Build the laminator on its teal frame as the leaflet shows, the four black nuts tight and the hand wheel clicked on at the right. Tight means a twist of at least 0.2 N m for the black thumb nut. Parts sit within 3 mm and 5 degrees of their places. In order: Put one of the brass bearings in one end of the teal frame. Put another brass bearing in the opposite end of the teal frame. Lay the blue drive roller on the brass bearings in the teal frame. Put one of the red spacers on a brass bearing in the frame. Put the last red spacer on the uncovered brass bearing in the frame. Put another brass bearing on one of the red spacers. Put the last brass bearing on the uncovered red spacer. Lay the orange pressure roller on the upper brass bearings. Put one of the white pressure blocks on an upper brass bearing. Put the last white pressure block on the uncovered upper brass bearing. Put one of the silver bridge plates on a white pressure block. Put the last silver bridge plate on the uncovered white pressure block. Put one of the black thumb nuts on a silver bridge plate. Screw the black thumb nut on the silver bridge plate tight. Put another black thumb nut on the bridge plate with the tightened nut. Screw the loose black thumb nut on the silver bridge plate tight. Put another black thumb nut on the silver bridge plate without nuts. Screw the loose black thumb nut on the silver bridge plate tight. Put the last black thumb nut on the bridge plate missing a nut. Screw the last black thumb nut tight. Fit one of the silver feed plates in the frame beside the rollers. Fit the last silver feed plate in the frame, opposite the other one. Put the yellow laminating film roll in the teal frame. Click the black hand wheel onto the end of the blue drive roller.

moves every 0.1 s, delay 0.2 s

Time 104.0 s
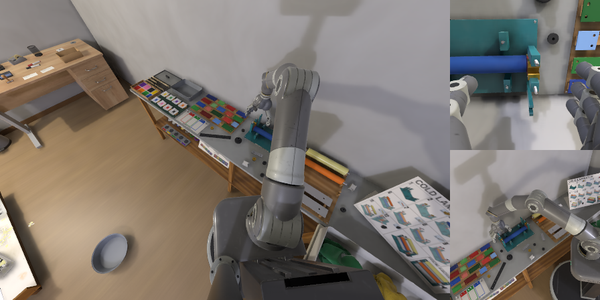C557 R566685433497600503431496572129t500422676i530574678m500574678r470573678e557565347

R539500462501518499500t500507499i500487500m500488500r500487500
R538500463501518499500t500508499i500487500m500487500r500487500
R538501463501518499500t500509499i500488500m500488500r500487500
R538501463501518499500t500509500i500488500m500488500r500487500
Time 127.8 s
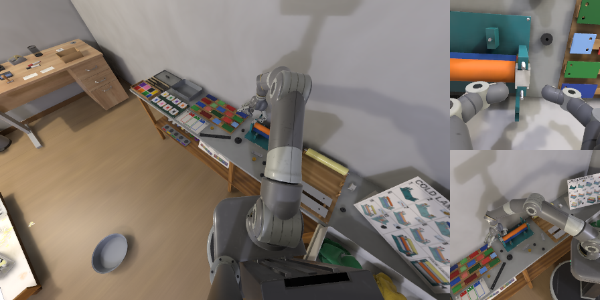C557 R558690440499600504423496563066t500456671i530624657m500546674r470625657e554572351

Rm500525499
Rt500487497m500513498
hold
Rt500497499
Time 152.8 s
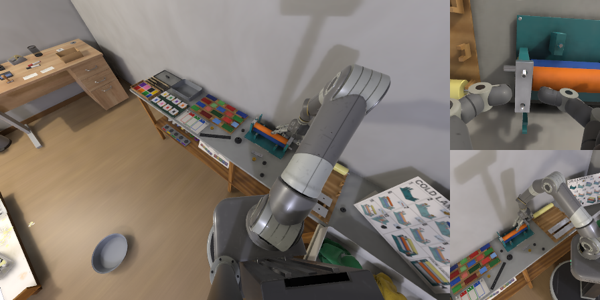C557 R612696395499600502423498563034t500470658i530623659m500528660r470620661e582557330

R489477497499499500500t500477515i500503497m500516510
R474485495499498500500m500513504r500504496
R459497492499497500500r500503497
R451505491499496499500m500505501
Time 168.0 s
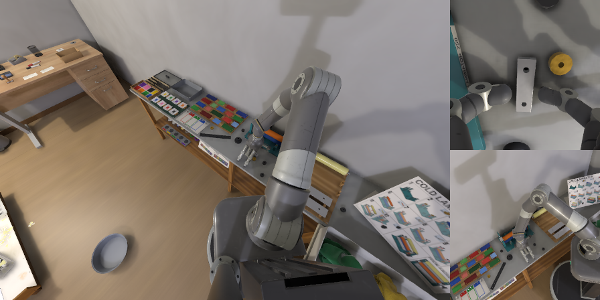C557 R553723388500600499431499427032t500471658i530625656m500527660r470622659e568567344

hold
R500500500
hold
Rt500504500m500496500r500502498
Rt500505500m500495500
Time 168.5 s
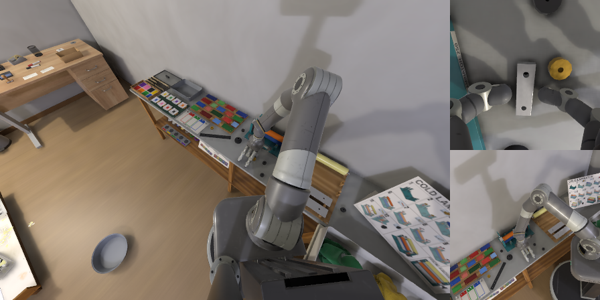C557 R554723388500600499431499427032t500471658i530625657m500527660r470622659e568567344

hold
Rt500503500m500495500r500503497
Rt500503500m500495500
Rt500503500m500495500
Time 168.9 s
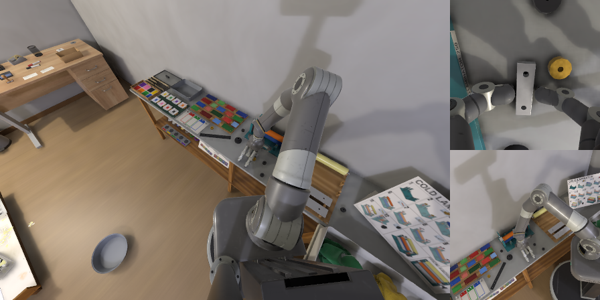C557 R554723388500600499431499427023t500475658i530625657m500521660r470621660e568567344

Rt500504500m500495500
Rt500504500m500500501
Rt500501499i500499501m500497499r500503497
Rt500501498i500496503m500495497r500501499
R500500500i500495505r500499501
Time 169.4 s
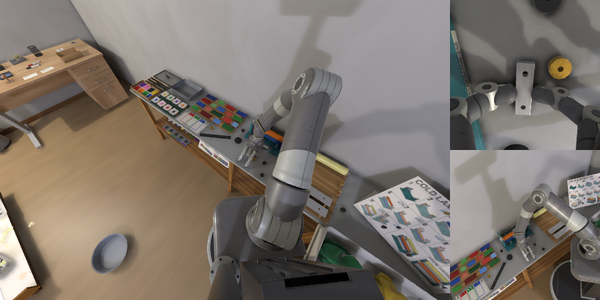C557 R554723388500600499431499427017t500478658i530624657m500518661r470620661e568567344

R500497500t500503498i500495504m500494497r500498501
R500492500t500503499i500493505r500499501
R500487500i500494505r500499501
R500483501500501501500t500504498i500492505m500495498r500495504
R500479505500505501500t500505498i500493505m500494498r500496503
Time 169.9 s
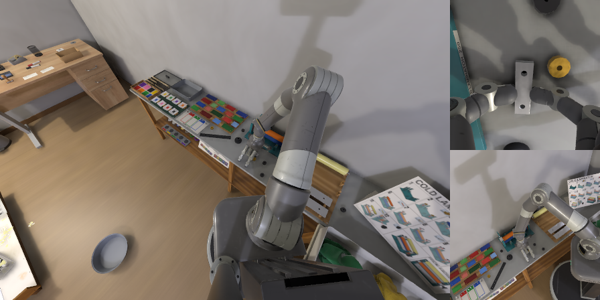C557 R554721388500600499431499427015t500478658i530616664m500516659r470618663e568564342

R501476511500510500500i500494504m500493498r500496503
R501475520500516500500t500506498i500492505m500492497r500497502
R502475526499521500500t500506497m500490495r500495503
R503475533499527500500t500507497i500494503r500495504
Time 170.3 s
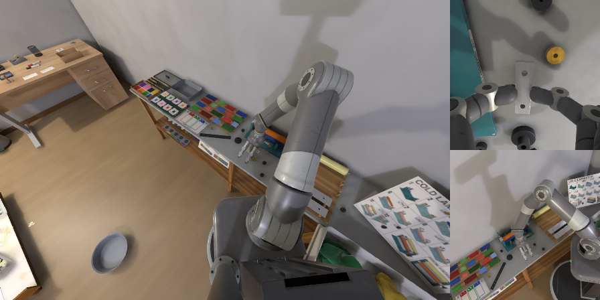C557 R554711392499600500424499436014t500478658i530609669m500516660r470614666e568559339

R503474538500531499500i500494503m500489495r500493504
R503472541500534499500i500494503r500494504
R502471543500536500500i500494503
R503471544500536500500r500496502
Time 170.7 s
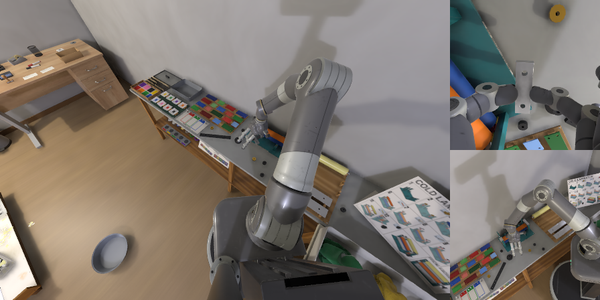C557 R555699407500600500403500474014t500479658i530600674m500516660r470606671e563559340

R503472543500535499500i500497501r500498501
R502474540500532499500
R502478536501529500500r500498501
R503487532501526500500
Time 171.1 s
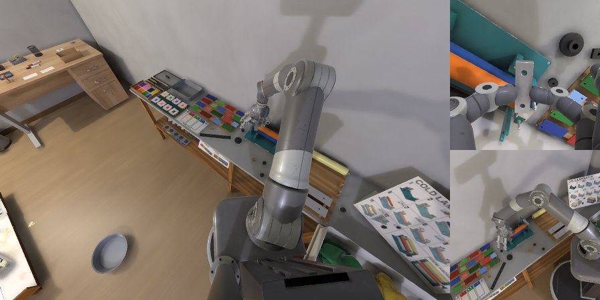C557 R557687426500600499404500529014t500478659i530595676m500516660r470602673e557563345

R503498527500522500500
R501510517500514500500
R501518506r500498501
R501518500
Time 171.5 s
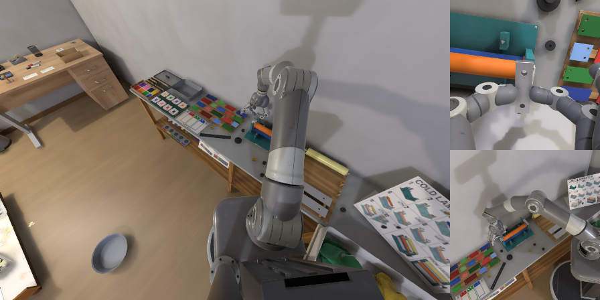C557 R558683439499600499422500562014t500478659i530595676m500516660r470600674e554572351

R500514500
R499507500501500500500
hold
hold
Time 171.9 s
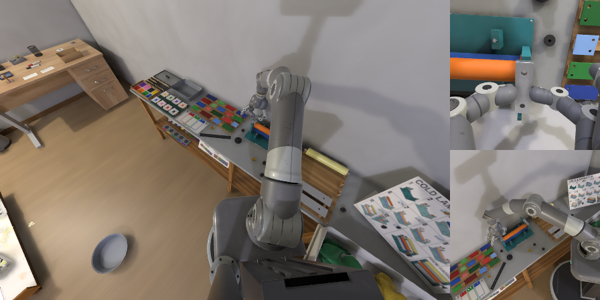C557 R558690440500600500423500564014t500478659i530595676m500516660r470599675e554575352

hold
R500501500
R499501501499500499500
R499502501498500498500
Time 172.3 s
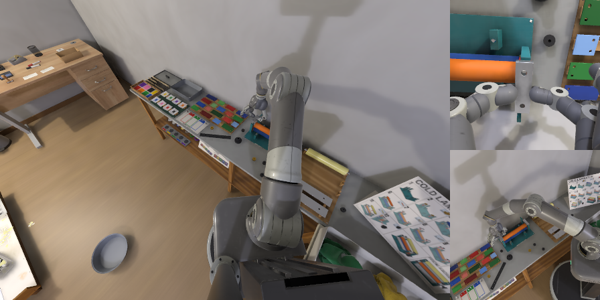C557 R558690440500600500423499564014t500478659i530595676m500516660r470599675e554574352

R499503501
R500504500
R501504500
R500504500
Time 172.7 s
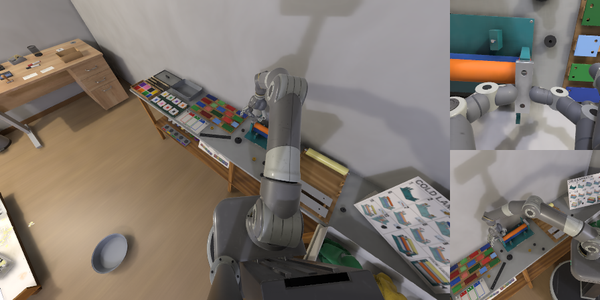C557 R558691440501600498423502564014t500478659i530595676m500516660r470599675e553576353

R500505500
R500505499
R500505500
R500505500
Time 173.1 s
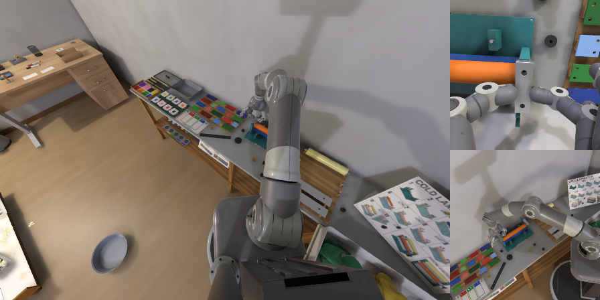C557 R558693440501600498423502564014t500478659i530595676m500516660r470599675e553578354

R500505500
R500504500
R500503500
hold
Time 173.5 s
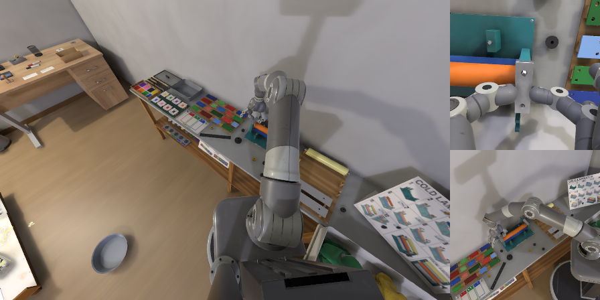C557 R558696440501600498423502564014t500478659i530595676m500516660r470599675e553579354

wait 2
R500500500t500504498m500494497
R500501500t500501500m500499500
Rt500499500m500501500
Rt500497500m500503500
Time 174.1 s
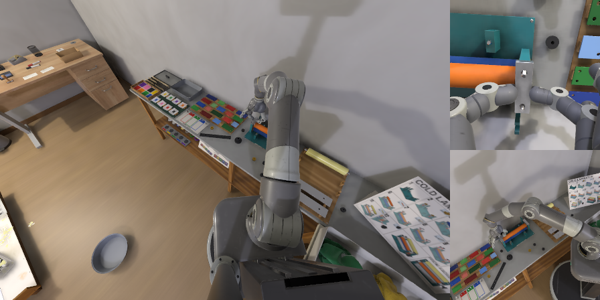C557 R558696440501600499423502564014t500478659i530595676m500516660r470599675e553579355

Rt500495500m500504500
Rt500492500i500512494m500510500r500511494
Rt500495499i500520489r500515491
Ri500520488r500518488
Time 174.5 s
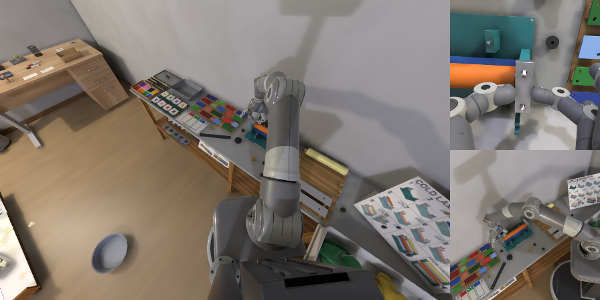C557 R558696440501600499423502564021t500475659i530595676m500519661r470599675e553579355

Ri500516489r500514489
Ri500511491r500508493
R500497500i500507494r500505496
R500493500i500504496r500508493
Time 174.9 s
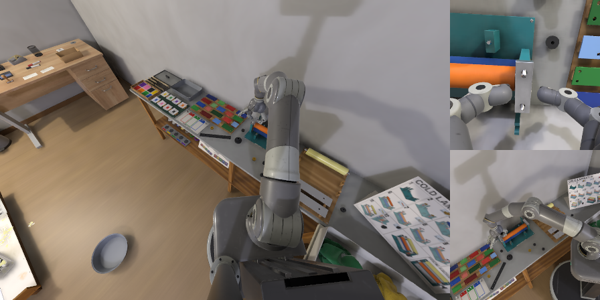C557 R558696440501600499423502564032t500471658i530619662m500526661r470618662e553579355

R500488499
R500485499i500502499r500504496
R500485500
R500488501r500501499
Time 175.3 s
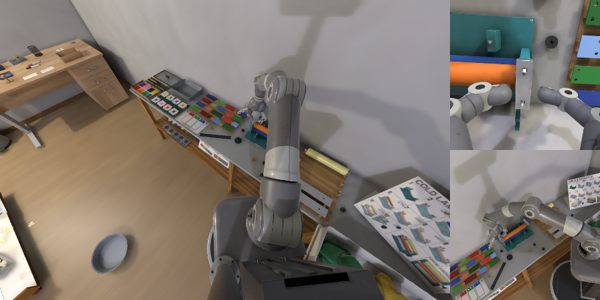C557 R558693440501600499423502564032t500471658i530624657m500526661r470624657e553576353

R500493501r500504496
hold
hold
hold
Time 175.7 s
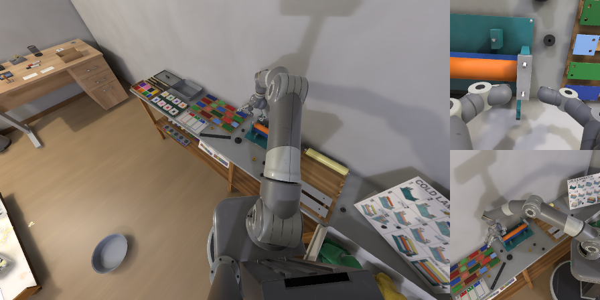C557 R558688440501600499423502564032t500471658i530625657m500526661r470622659e553575353

Rr500502498
hold
R501500499
Rr500505496
R500500500
Rr500503497
hold
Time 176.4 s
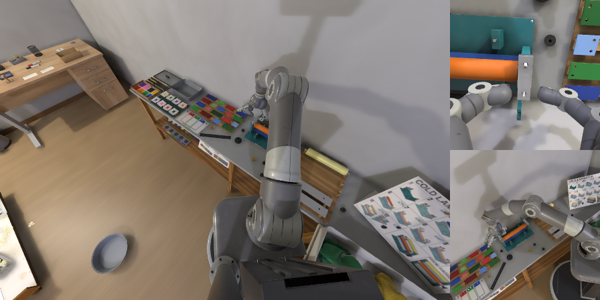C557 R558689440501600499423502564032t500471658i530625657m500526661r470624657e553575353

Rt500498503m500503502
Rt500486513m500516512
Rt500464520m500539519
Rt500446515m500548515
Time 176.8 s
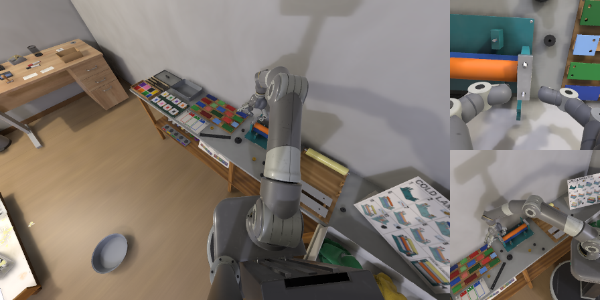C557 R558689440501600499423502564041t500467662i530625657m500532665r470625657e553575353

Rt500453506m500541505
Rm500526498
Rt500487497m500514498
hold
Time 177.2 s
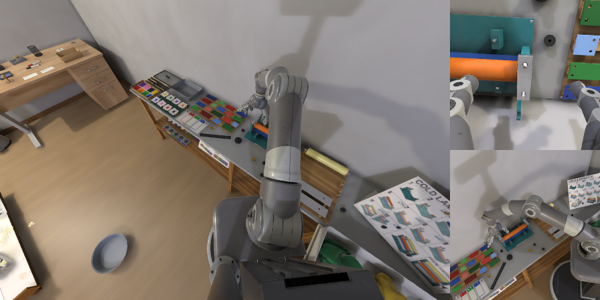C557 R558689440501600499423502564149t500412678i530625657m500584679r470625657e553575353

hold
R498493500500496500500t500507499m500491500
R496487499500490500500t500511500m500487500
R492487498500482500500t500510499
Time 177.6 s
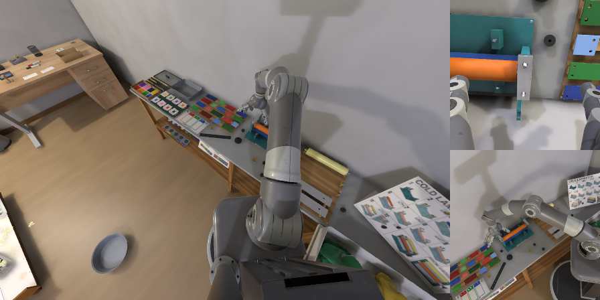C557 R558688440501600499421502562152t500410677i530625657m500588679r470625657e553574352

R488492498500474500500t500509499m500490499
R484495499500468501500t500508499m500490499
R482495498500464501500t500507500m500489500
R482495498500463501500t500506500m500488500
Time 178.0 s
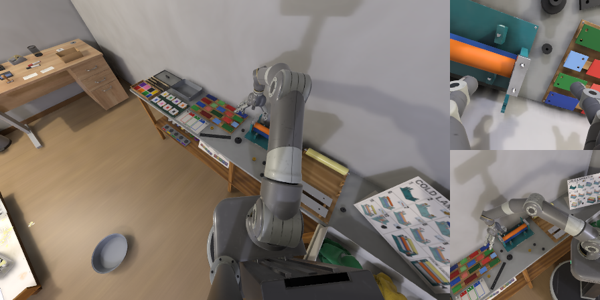C557 R553683439501600499404501528126t500423676i530625657m500572678r470625657e553571351

R482496498500463501500t500507500m500488500
R482501498500462501500t500507500m500488500
R484507498500464500500t500508500m500488500
R487523498500472500500t500509500m500488500
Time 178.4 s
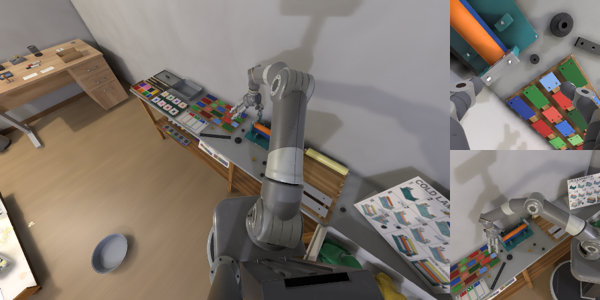C557 R544682439500600500405500470104t500431676i530625657m500558678r470625657e554570350

R490537499500481501500t500509500m500488500
R495540500500491501500t500509500m500488500
R499533500501498500500t500510500m500488500
R500524499t500510500m500488500
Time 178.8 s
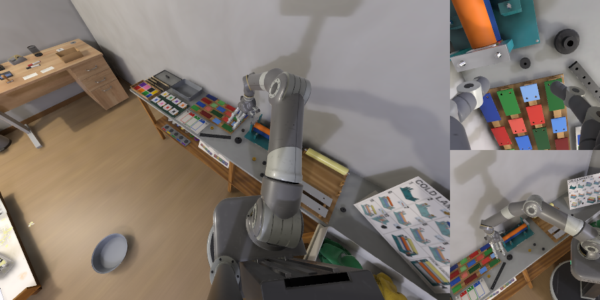C557 R540696438500600499419499442080t500440676i530625657m500543678r470625657e554578353

R500517500t500509500m500495500
R501509500t500511500m500495500
Rt500512500m500496500
Rt500512500
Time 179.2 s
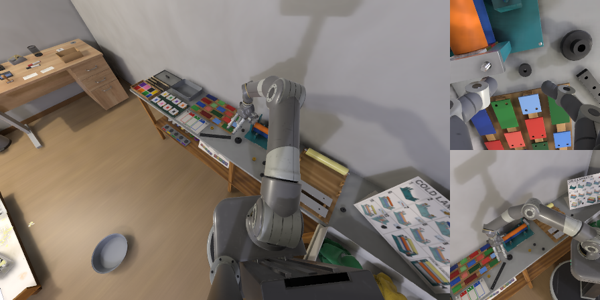C557 R540704438500600500419500442059t500451676i530625657m500533678r470625657e554582355

Rt500513499
Rt500502499m500496499r500499501
Rt500504499i500497502m500491498r500496504
R500501500t500501500i500499500m500499500r500500501
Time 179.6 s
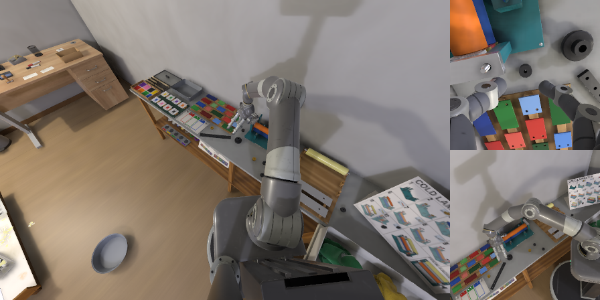C557 R540704438500600500419500442042t500464676i530625657m500529678r470625657e554582355

R499508500t500505499i500499501m500497499r500498501
R499517500t500503500i500502498m500505501r500501499
R500522500i500501500m500501500
R500523500t500502501i500501499m500504501r500505496
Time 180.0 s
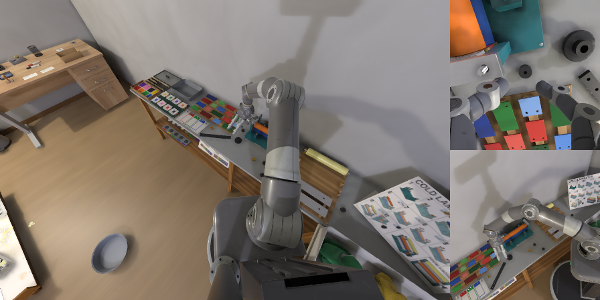C557 R540708438500600500419500442036t500466675i530624658m500526677r470620661e554584356

R500521500
R500517500500500500500t500501500
R500512500r500501499
R500507500
